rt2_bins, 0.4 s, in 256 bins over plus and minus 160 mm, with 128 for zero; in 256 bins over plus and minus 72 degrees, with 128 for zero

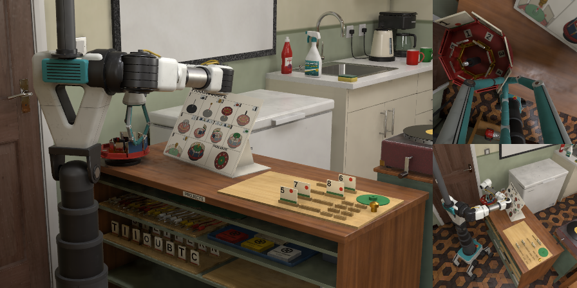R 515 2 916, 1 1 -100, -59 -80 -2, 0, tips 0 -7 199, 5 4 199, -4 3 199. Base. Camera -1827 -902 1543, 94 24 -25, 24 -97 0

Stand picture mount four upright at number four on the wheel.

0 128 128 127 128 128 128 247 128 128 128 128 128 128 128 128 128 128 128 128
